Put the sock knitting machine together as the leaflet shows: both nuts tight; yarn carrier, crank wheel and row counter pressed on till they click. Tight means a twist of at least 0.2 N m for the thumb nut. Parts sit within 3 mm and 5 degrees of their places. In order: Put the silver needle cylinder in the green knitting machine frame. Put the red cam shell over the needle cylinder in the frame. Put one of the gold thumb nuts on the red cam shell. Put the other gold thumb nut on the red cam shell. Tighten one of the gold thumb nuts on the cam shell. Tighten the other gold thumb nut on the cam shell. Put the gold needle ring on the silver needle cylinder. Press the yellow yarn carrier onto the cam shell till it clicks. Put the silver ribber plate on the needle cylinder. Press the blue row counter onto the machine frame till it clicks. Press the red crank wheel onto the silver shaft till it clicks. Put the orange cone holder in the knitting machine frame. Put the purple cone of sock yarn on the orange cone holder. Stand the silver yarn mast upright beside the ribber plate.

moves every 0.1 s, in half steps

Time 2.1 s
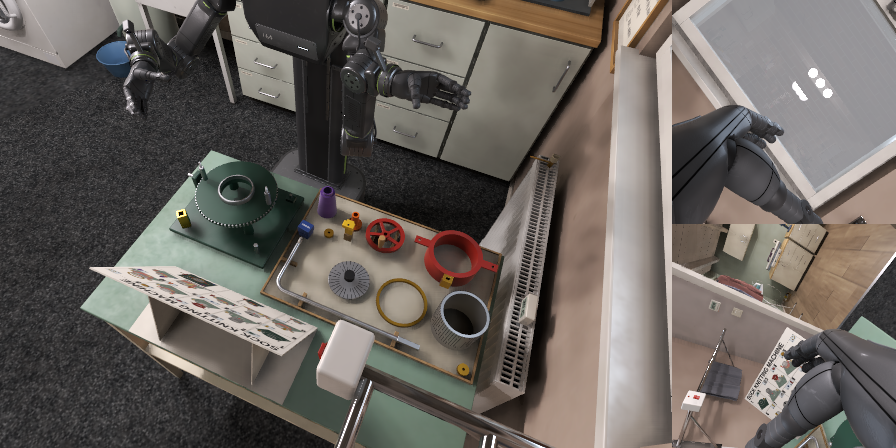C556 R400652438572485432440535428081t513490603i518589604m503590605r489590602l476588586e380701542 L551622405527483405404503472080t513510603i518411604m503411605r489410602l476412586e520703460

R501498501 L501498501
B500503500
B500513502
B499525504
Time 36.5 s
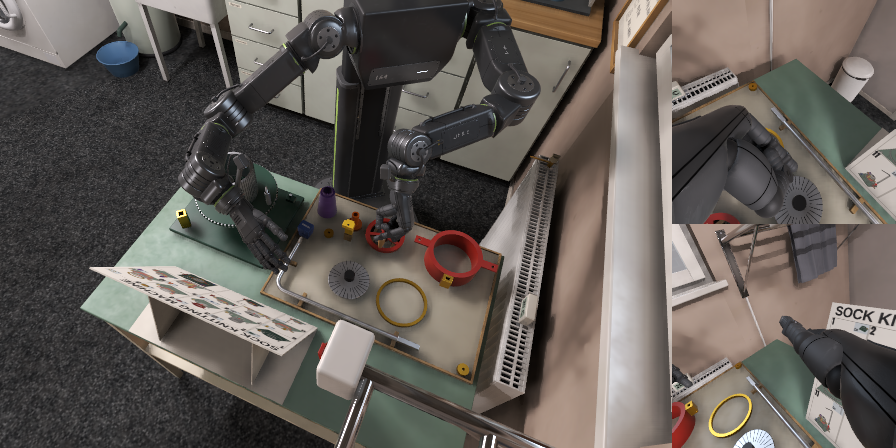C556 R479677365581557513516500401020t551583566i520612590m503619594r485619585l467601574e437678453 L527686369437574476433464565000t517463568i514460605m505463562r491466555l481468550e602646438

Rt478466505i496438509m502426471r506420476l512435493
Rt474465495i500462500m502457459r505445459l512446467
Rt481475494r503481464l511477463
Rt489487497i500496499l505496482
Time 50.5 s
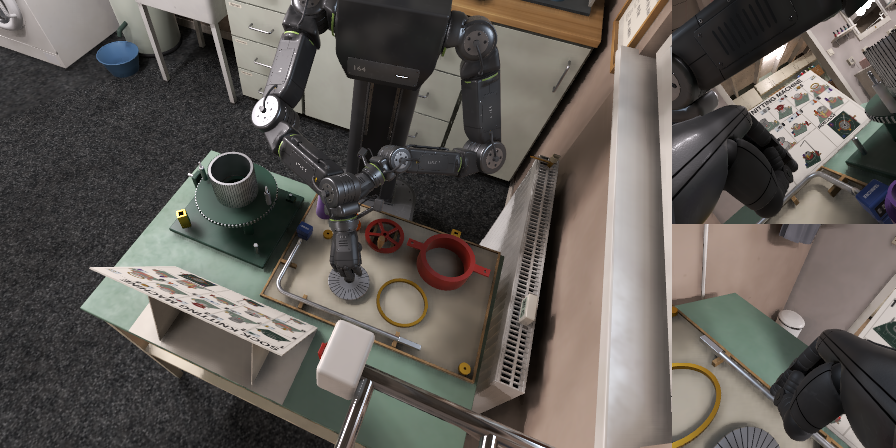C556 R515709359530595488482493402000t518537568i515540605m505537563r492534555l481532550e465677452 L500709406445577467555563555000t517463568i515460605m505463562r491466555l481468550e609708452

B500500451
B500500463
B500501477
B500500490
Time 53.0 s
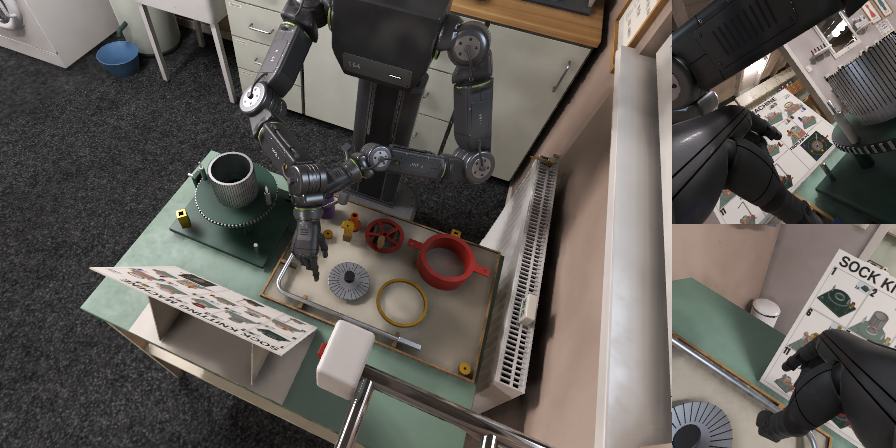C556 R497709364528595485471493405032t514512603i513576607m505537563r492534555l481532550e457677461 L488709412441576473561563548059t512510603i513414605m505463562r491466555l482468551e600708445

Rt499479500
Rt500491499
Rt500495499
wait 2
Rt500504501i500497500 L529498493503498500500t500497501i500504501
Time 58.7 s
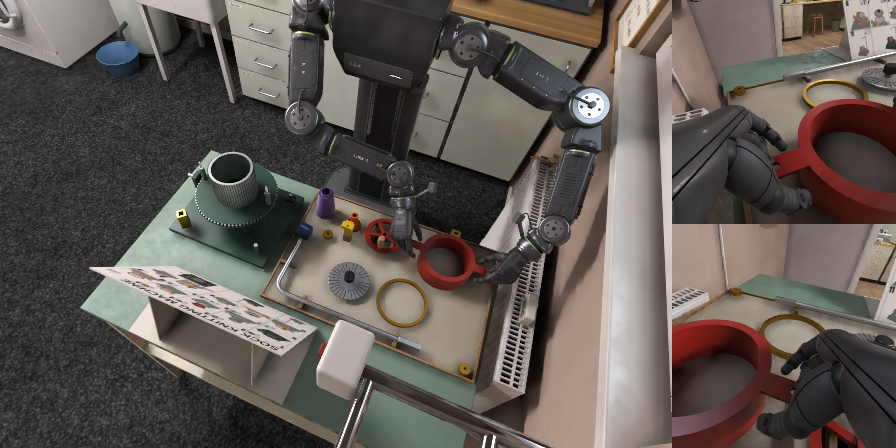C556 R561733392549584477458499409030t513510604i513569605m505537562r492534556l482533550e484689462 L601733373446581524541500591030t513490605i513431605m505463563r492466555l482467550e650658444

L497496503
hold
hold
hold
Rt500503500i500497500 Lt500496500i500503500
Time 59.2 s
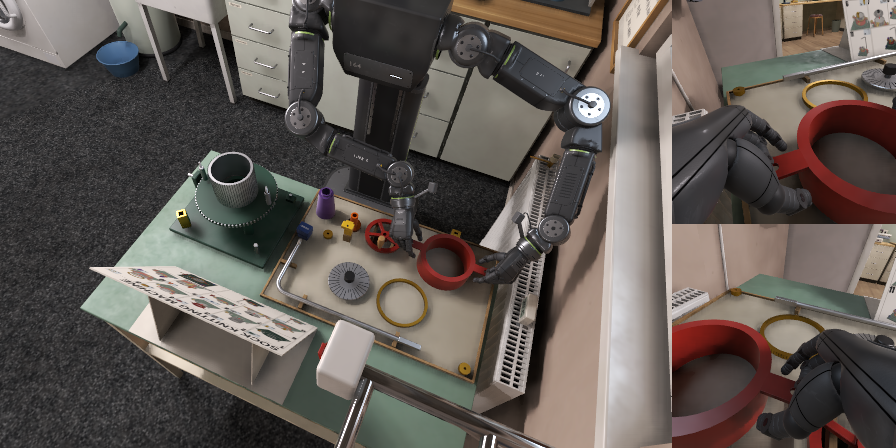C556 R561733392549584477458499409030t513510604i513569605m505537562r492534556l482533550e484689462 L600733374446581524541500591030t513490605i513431605m505463563r492466555l482467550e650658444

Rt500505500i500495500 Lt500494500i500505500
Rt500505500i500495500 Li500505500
Rt500504500i500495500 Lt500495500i500505500
Rt500504500i500496500 Lt500496500i500505500
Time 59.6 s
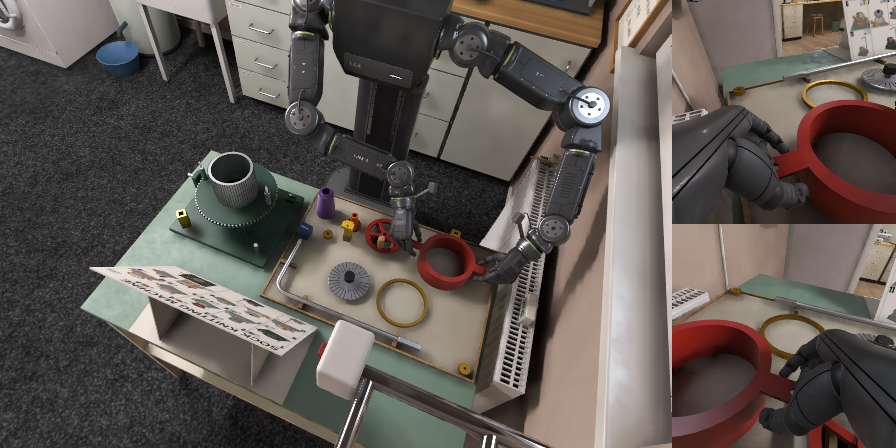C556 R561733392549584477458499409021t513516604i513562605m505537562r492534556l482533550e484689462 L600733374446581524541500591020t513483605i513438605m505463563r492466555l482467550e650658444

Rt500504500i500496500 Lt500496500i500505500
Rt500504500i500496500 Lt500496500i500505500
Rt500504500i500496500 Lt500496500i500505500
Rt500504500i500496500 Lt500495500i500505500
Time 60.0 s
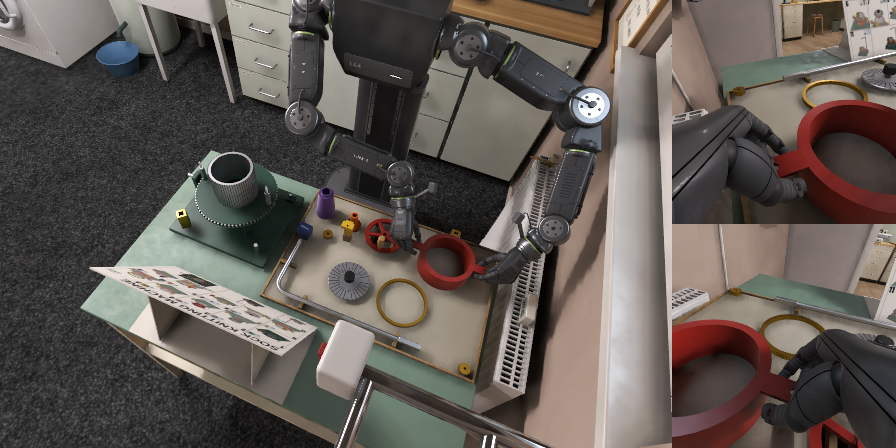C556 R561733392549584477458499409014t513520605i513558605m505537562r492534556l482533550e484689462 L600733374446581524541500591012t513479605i513444606m505463563r492466555l482467550e650658444

Rt500504500i500496500 Lt500495500i500505500
Rt500504500i500496500 Lt499495500i500506500
Rt500504500i500496500 Lt500495500i501506500
Rt500504500i500496500 Lt500497500i500501500
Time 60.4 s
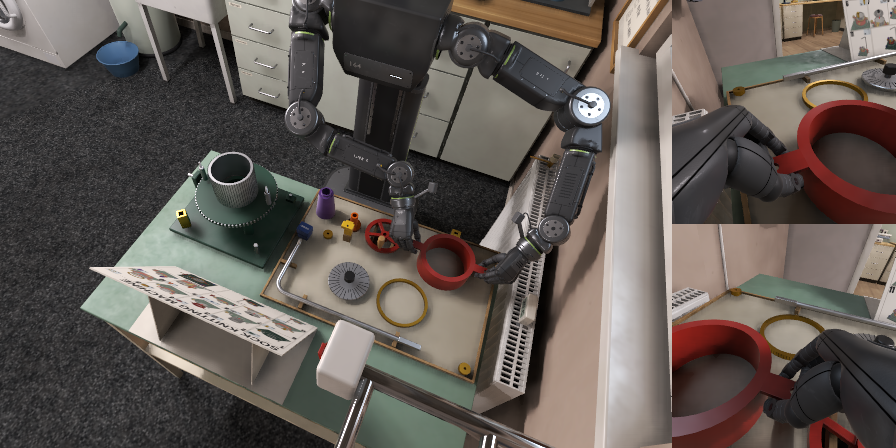C556 R561733392549584477458499409008t513525605i513553605m505537562r492534556l482533550e484689462 L600733373446581524541500591006t512474605i513448606m505463563r492466555l482467550e650658444

Rt500504500i500496500 Lt501494498i501507497m500500499l500500499
Rt500501500i500496500 Lt501488496i502514495m500500497r500500498l500500498
Rt500499500i500496500 Lt502483494i503519493l501500498
Rt500506498i500496498r500500499l501500499 Lt502484494m500500497r500500497l501500498
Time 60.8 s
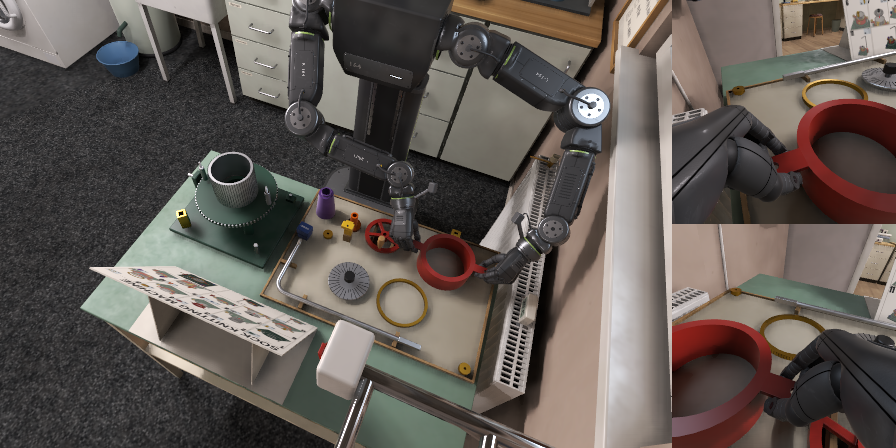C556 R561733391549584477458499409006t513525605i513550606m505537562r492534556l482533550e484689462 L600733373446581524541500591002t512472604i513451605m505463560r492466554l482467548e650659444

Rt501511497i501493497m500500497r500500497l501500498 Lt502483494m500500497l501500498
Lr500500498
Rt501511497i501493498l500500498 Li503516493m500500497r500500498l500500498
Rt501511496i501492497m500500497r500500498l500500498 Lt503483493i503517493r500500498
Rr500500498 Lm500500498r500500498l500500498
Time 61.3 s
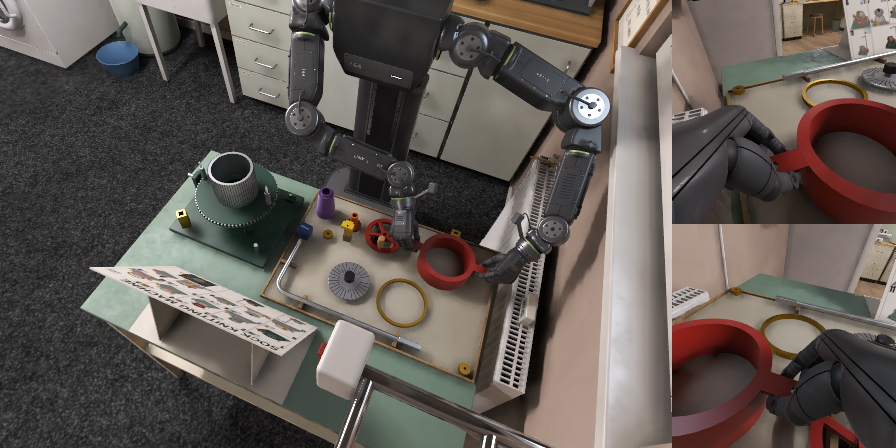C556 R561734392549584477458499409001t512529604i513548604m505537558r492534552l482533547e484689462 L600733374446581524541500591001t512471604i513452605m506463556r492467550l482467546e650658444

Rt502511497m500500497r500500498l501500498 Lm500500498r500500498
Rt502510497i501492497m500500497r500500498 Lm500500498r500499498l500499498
hold
Rm500500498r500500498l500500498 Lm500500498
L500494503
Rm500501498r500501498 Lr499499499l500499499
R497494503
R497492503
hold
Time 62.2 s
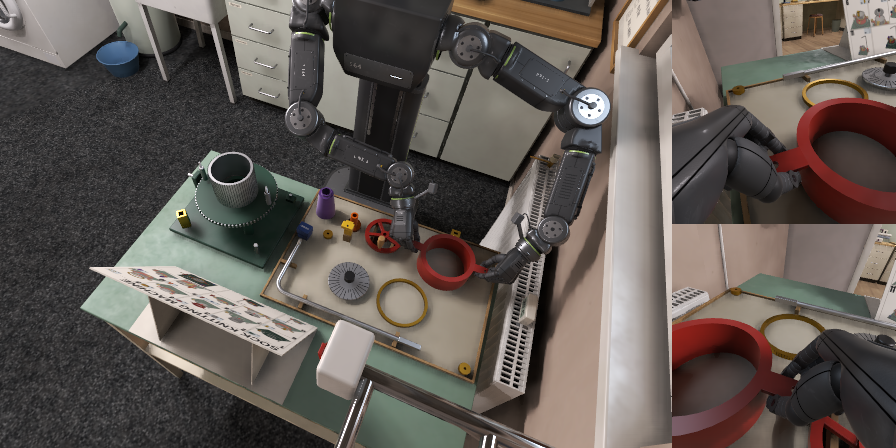C556 R561734391549584477458499409002t512529604i513549604m505538553r492534548l482533544e484689462 L600733373446581524541500591001t512471603i513452604m506462553r491465547l482465543e650659444

Lt504483494i503515494r500499499
Rr499501499l500501499
hold
hold
Lt503482493i501517493
hold
hold
Rt503511497i502490497r500501499l500501500
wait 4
Lt504481493
L498490504
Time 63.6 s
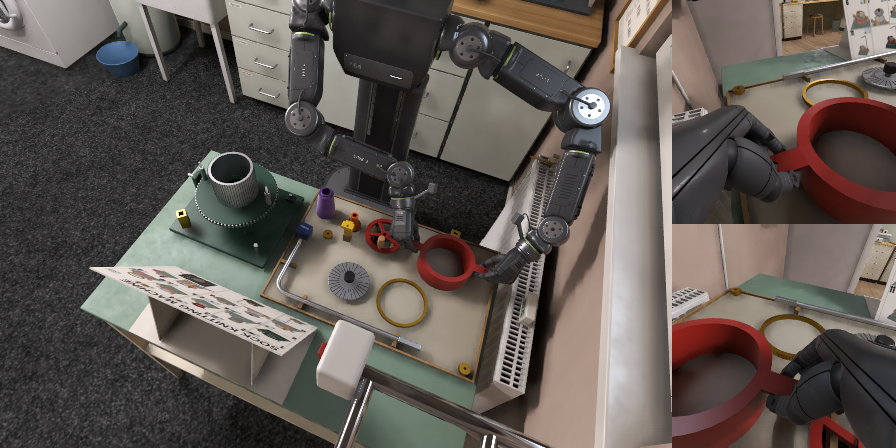C556 R561734391549584477458499409002t513529604i514549605m505538553r491536547l482535543e483689462 L600733373446581524541500591001t513471604i514452604m506462553r491464547l482465543e650658444

L498488504
hold
hold
hold
R498490504 L500490503
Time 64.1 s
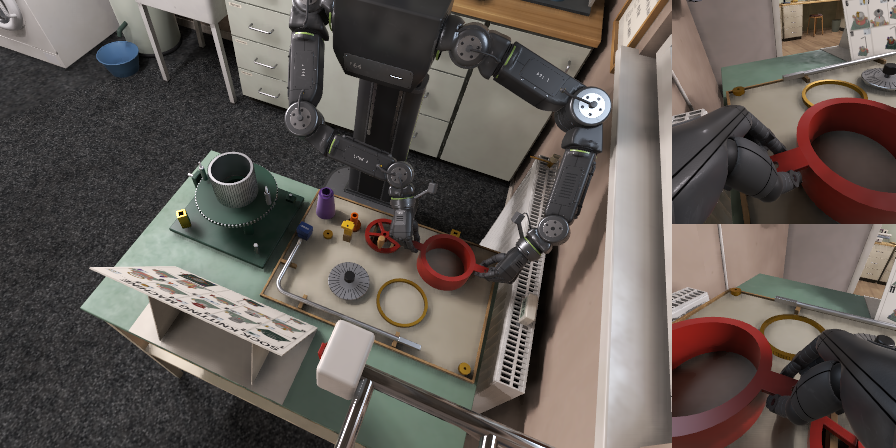C556 R561733391549584477458499409002t513529604i514549605m505538553r491536547l482535543e483689462 L600733373446581524541500591001t513471604i513452605m506462553r491464547l482465543e650658445

R498486504t503512496i501488496 L500486503t505479491i504518492
R498480504 L501480504
R498478504 L500478506t505478491
Rt503513496 L501478504
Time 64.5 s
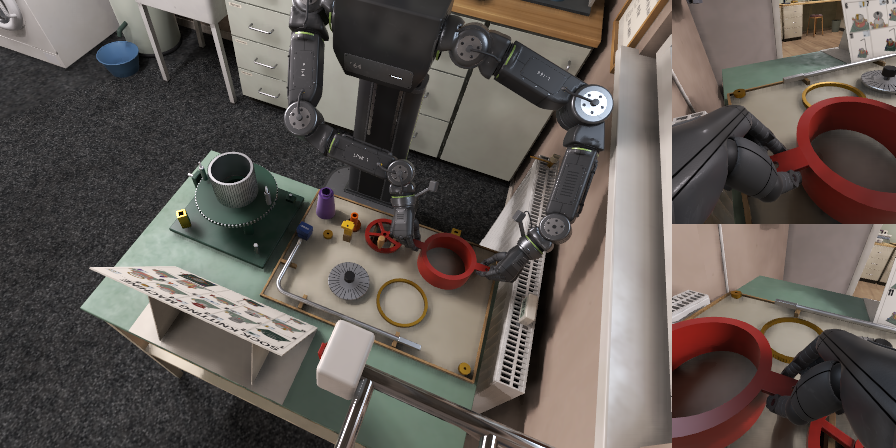C556 R561731391549584477458499409002t512529604i513549605m505538553r491536547l482535543e483689462 L600731374447581524541500591001t513471604i513452604m506462553r491464547l482465543e650657445

Rt504515494i503486494 L500482503
Rt504517493i503484493
Rt504519492i503482492
Rt504520491i503482491
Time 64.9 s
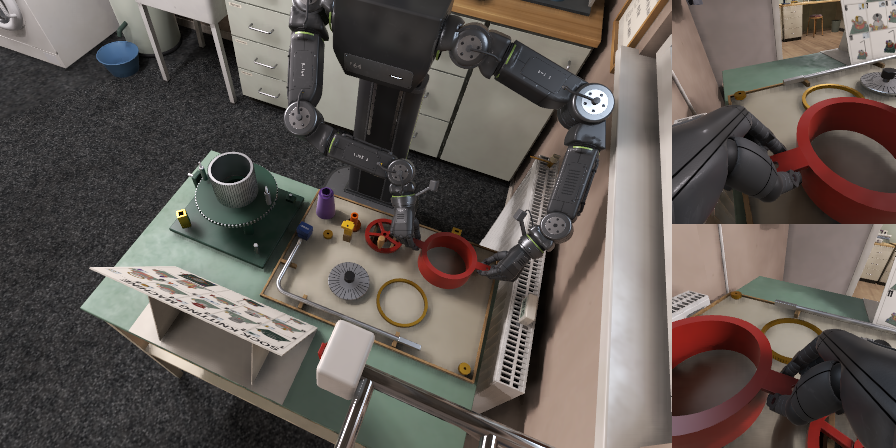C556 R561731391549584477458499409000t513530603i515548604m505538552r491536547l482535543e483689462 L600730373447581524541500591001t513471604i513452604m506462552r491464547l482465543e651656445

Rt504520492
hold
Ri503483493 L498496504
hold
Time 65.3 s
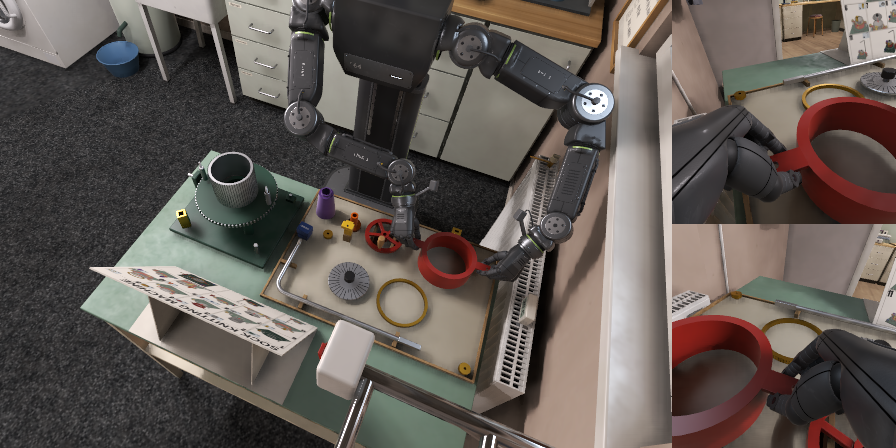C556 R561731391549584477458499409000t513530603i514547604m505538552r491536547l482535543e483689462 L600730374447581524541500591001t513471604i513452604m506462552r491464547l482465543e651656445

hold
hold
R497478506 L498478504
R494462505e492482488 L497462506
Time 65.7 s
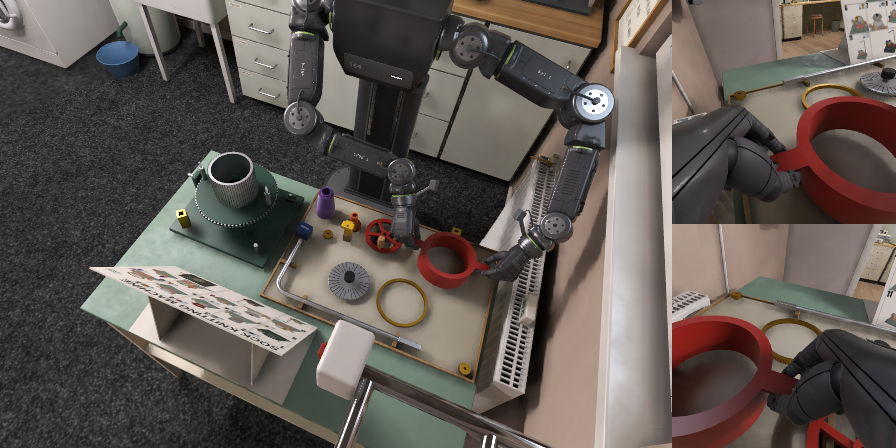C556 R561730392549584477458499409000t513530603i514547604m505538552r491536547l482535543e483689462 L600729374446581524541500591001t513471604i513452604m506462553r491464547l482465543e651656445

R486442508e478476485 L488442508
R470426512 L473430512
R447418519 L450422519
R424416524 L427418524
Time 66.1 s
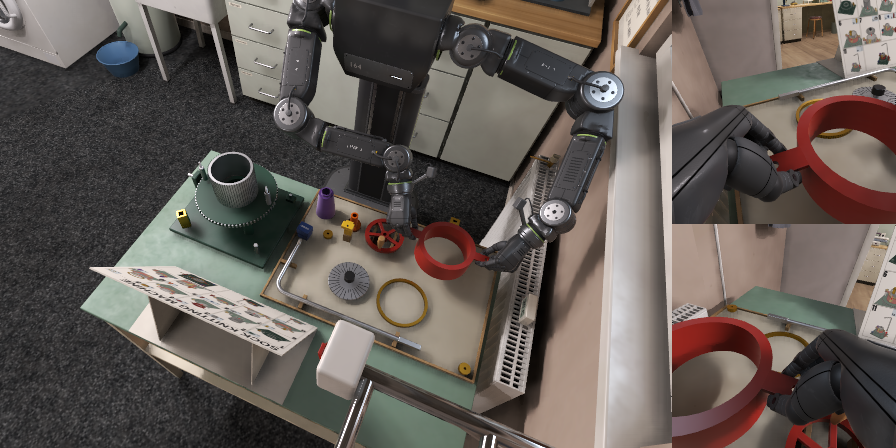C556 R557720393549584477458499409000t513530603i514547604m505538552r491536547l482535543e477685460 L596720375447581524541500591001t513471604i513453604m506462553r491464547l482465543e652650447

R405422530e406476510 L410422532
R395428534e399472517 L398428534
R390436534e393466523 L394434535
R385440535500498500500e389448524 L390438534
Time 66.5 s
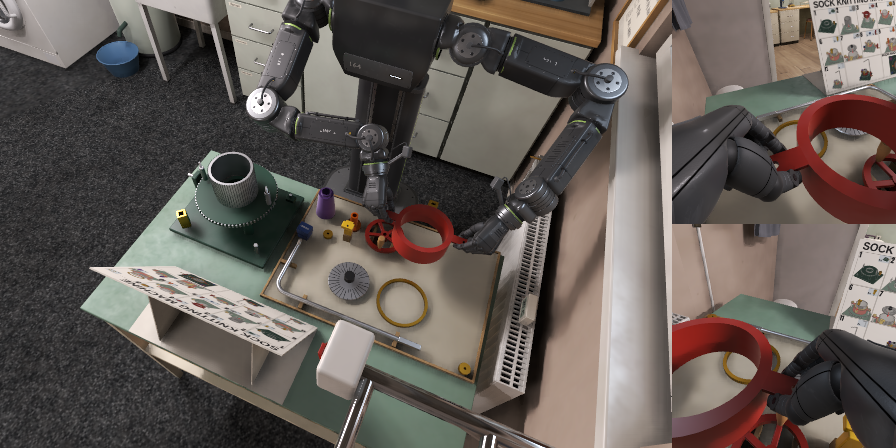C556 R538707398549584477458499409000t512530604i514547604m505538552r491536547l482535543e460681462 L578707381447581524541500591001t513471604i513453604m506462553r491464547l482465543e653646448

R385444535e388442532 L388442535
R384444536e393448544 L387446536501498501500
R382448538e399454555 L387448536
R381450539e403456565 L385450538
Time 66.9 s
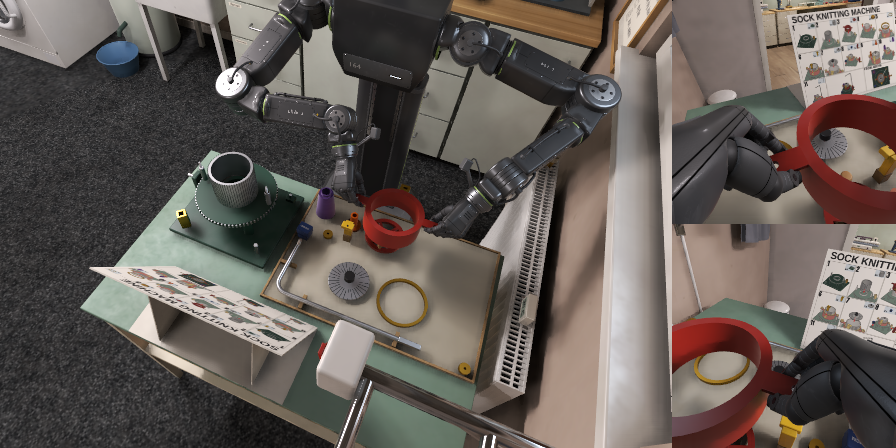C556 R521700403549584477459499409000t513530604i514547604m505538552r491536547l482535543e441672469 L561700386447581524541499591001t513471604i514453604m505462553r491464547l482465543e651651444

R380452538e408456574 L385450538
R380452538e413456583 L384450536t506478490
R380454538e420456590 L384452536499498501500
R380454538 L385456538
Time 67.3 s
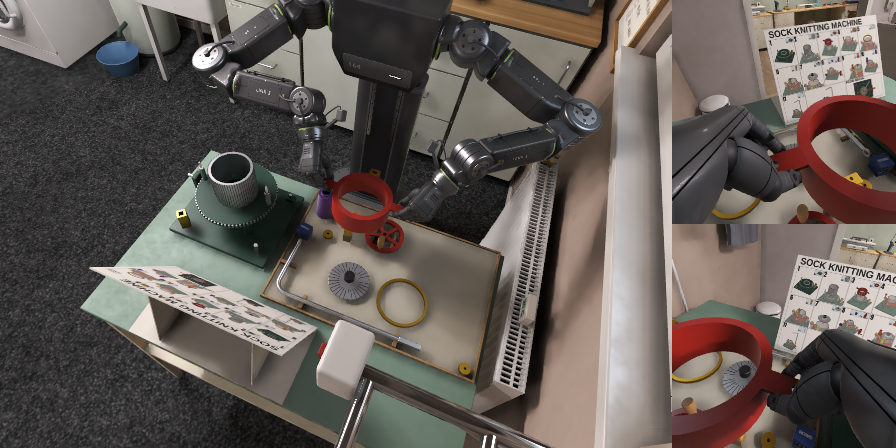C556 R501693409549584477459499409000t513530604i514547604m505538552r491536547l482535543e426665483 L541693392447581524540499591001t513471604i514453604m505462553r491464547l482465543e642661435

R380456538 L385458538
R381458539500498500500 L384458539
R381458539 L384458539
R378460539 L384460539500498503500
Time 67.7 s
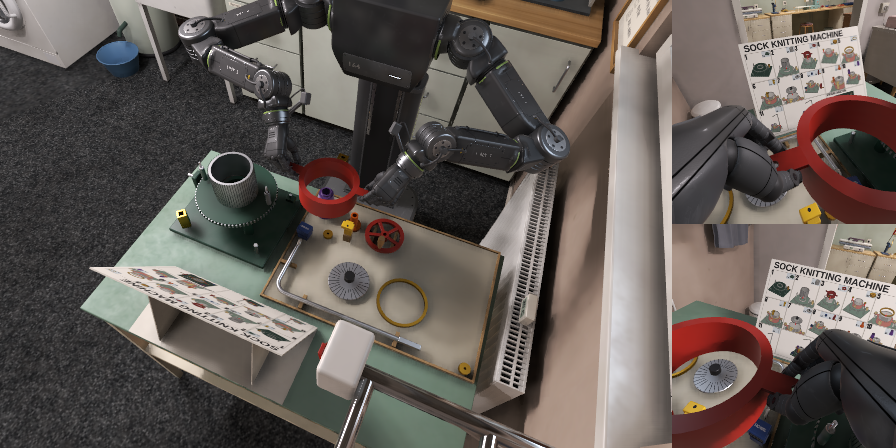C556 R481687415549584478460499408000t513530604i514547604m505538552r491536547l482535543e416658501 L521687398447581524540500592001t514471604i514453604m505462553r491464547l482465543e626671424

R380462538 L384462539
R380464538 L384464539e375510450
R381466539 L384464539e382476449
R381468539 L385468538e386448450
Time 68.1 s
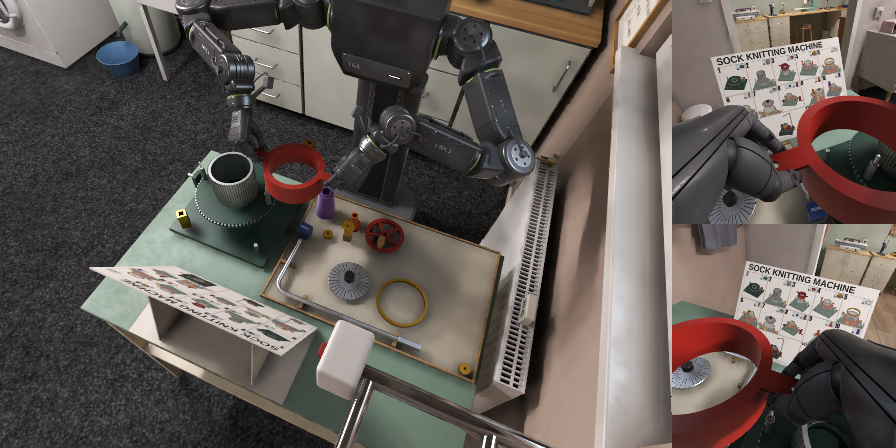C556 R458681422549584478460499408000t513530604i514547604m505538552r491536547l482535543e411652519 L497681405446581523540500592001t514471604i514453604m505462553r491464547l482465543e605673415

R381470539500500500500 L387470539e387438457
R382474538 L388474538e388436467
R385478538 L390478537e388454481
R391484535 L395484534500498503500e391456491
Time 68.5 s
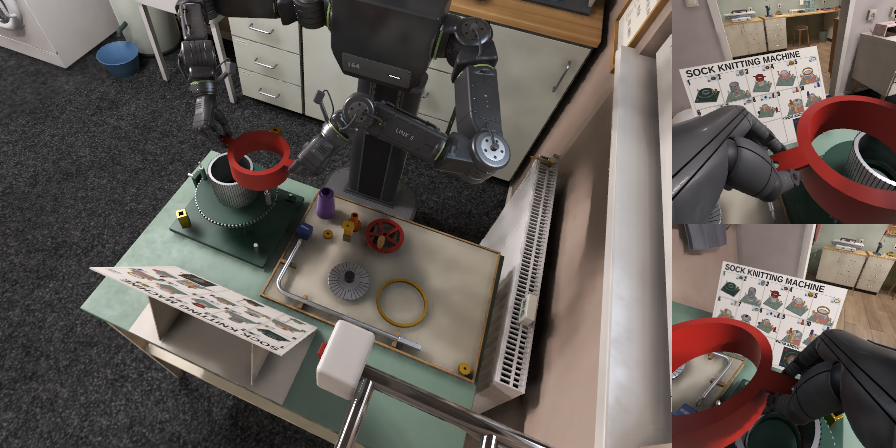C556 R437678428549584478461500408000t513530604i514547604m505538552r491536547l482535543e411647533 L477678411446581523540500592001t514471604i514453604m505462553r491464547l482465543e585663409

R402490533500500500500 L404492532e401462499
R412496529 L417498528e411472506
R425506525 L430508524e426490511
R438514522 L444514519501498501500e437502514
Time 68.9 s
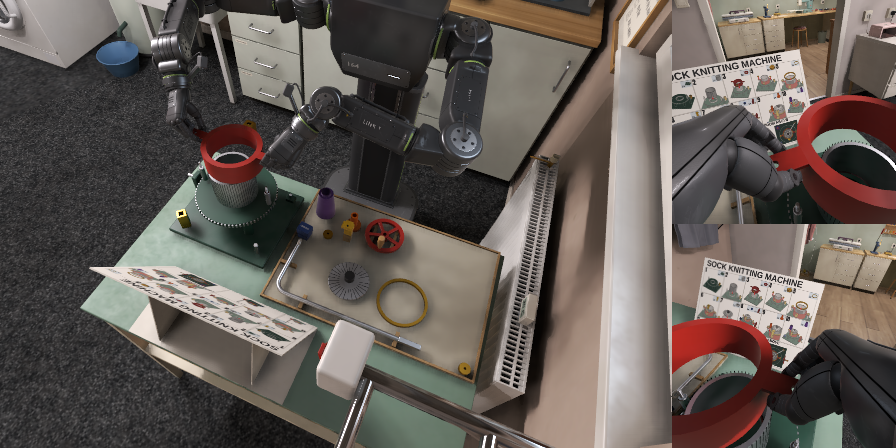C556 R421678433550584478461500408000t513530604i514547604m505538552r491536547l482535543e412645539 L461678416446581523539500592001t514470604i514453604m505462553r491464547l482465543e569658409

R458522517t505520492 L461522514
R475524512 L478526509
R490516507 L493518504
hold
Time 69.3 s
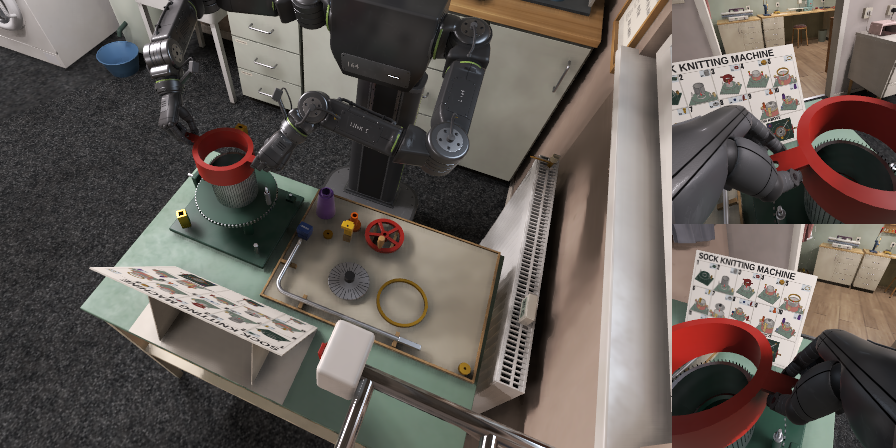C556 R417683434550584478461500408000t513530604i514547604m505538552r491536547l482535543e413645540 L456683417446581523539499592001t514471604i514453604m505462553r491464547l482465543e563661411

hold
hold
R504494504500500500500
R504498504 L508498500
R507502505 L510502502500500500500
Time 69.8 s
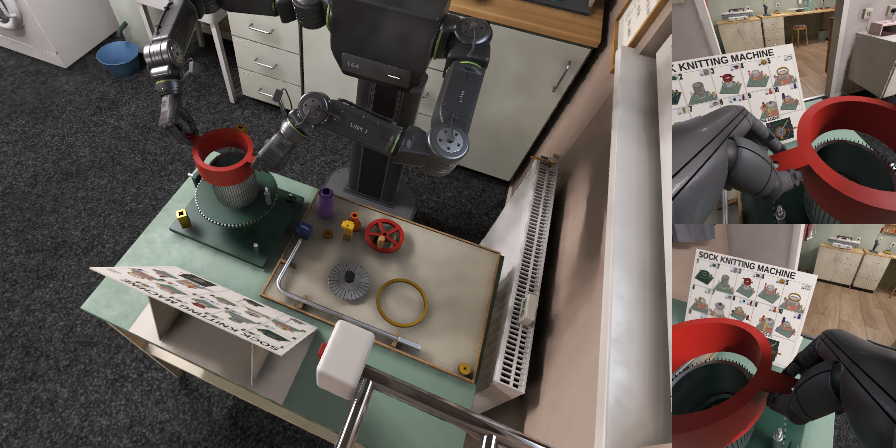C556 R417683434550584479461500408000t513530604i514547604m505538552r491536547l482535543e413645540 L456683417446581523539500592001t514471604i514453604m505462553r491464547l482465543e563661412

R508506503 L511504500
R508506503500502497500 L511504500501500499500
R508506503 L511504500
R508504503 L510504502
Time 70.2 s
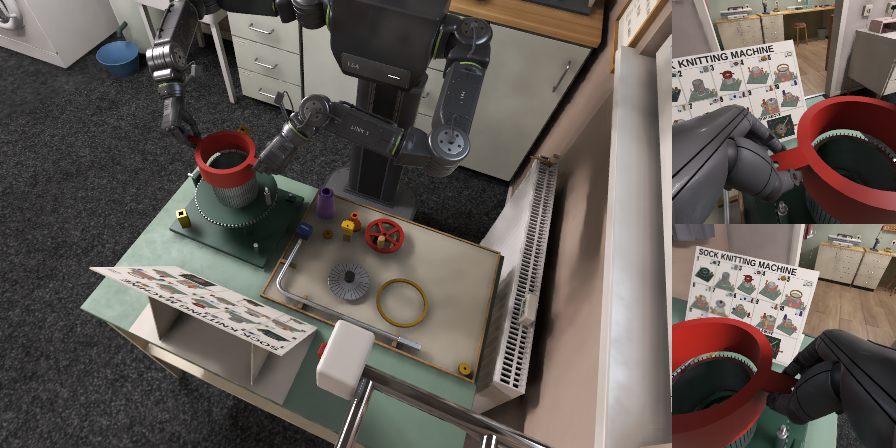C556 R418686434550584479461500408000t513530604i514547604m505538552r491536547l482535543e413646540 L457685417447581524539499592001t514471604i514453604m505462553r491464547l482465543e564662412

R507504505 L510504502
R504502504 L507502502
R504502504 L507502502
R503502503 L504502502
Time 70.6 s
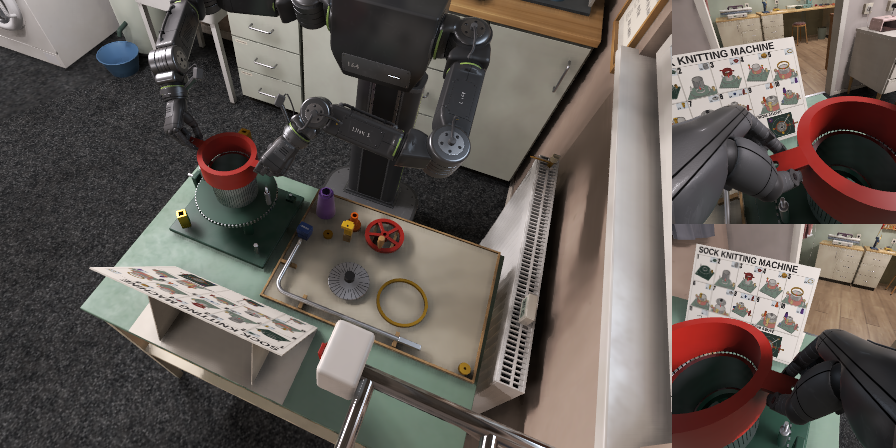C556 R418687434550584479460500408000t513530604i514547604m505538552r491536547l482535543e413646541 L458687417447581524539499592001t514471604i514453604m505462553r491464547l482465543e564663412

R503504503 L506504500
R503504503 L506506500
R503506503 L507508502
R503506503 L506508503
